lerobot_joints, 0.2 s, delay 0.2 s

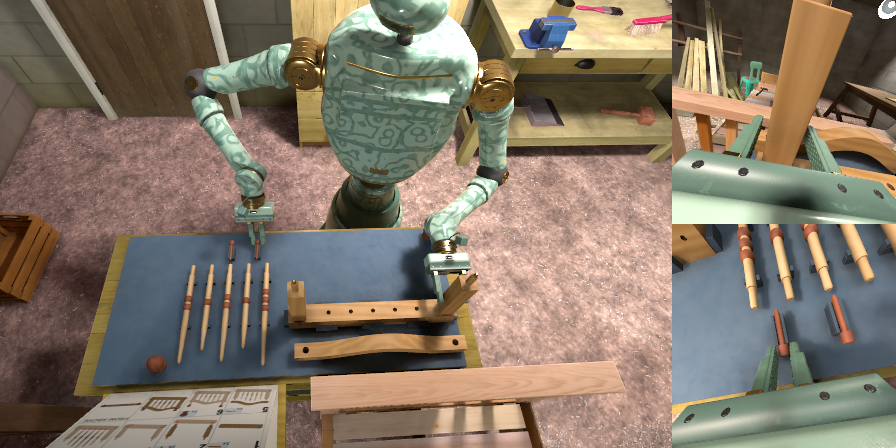R joints 5 76 -41 123 35 -48 67, 384 -347 44, 55 11 -83, 18 -98 -1, 18. L joints 8 25 -34 111 -37 -60 91, 529 224 149, 98 18 -11, 18 -98 0, 57. Torso joints 367. Base. Camera 885 -78 1064, -50 -3 -86, -13 99 4
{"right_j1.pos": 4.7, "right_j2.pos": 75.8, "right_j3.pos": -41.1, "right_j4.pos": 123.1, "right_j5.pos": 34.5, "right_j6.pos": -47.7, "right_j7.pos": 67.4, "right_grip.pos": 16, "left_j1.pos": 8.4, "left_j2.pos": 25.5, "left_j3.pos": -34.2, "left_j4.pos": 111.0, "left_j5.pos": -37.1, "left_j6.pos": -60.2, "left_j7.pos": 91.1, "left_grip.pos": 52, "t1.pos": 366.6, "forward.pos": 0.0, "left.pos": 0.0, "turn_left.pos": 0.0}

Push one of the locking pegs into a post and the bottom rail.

{"right_j1.pos": 9.9, "right_j2.pos": 70.8, "right_j3.pos": -40.1, "right_j4.pos": 131.2, "right_j5.pos": 42.6, "right_j6.pos": -60.1, "right_j7.pos": 71.5, "right_grip.pos": 0, "left_j1.pos": 6.9, "left_j2.pos": 30.8, "left_j3.pos": -30.3, "left_j4.pos": 129.5, "left_j5.pos": -5.7, "left_j6.pos": -75.6, "left_j7.pos": 73.9, "left_grip.pos": 52, "t1.pos": 367.1, "forward.pos": -0.2, "left.pos": -0.5, "turn_left.pos": -0.1}
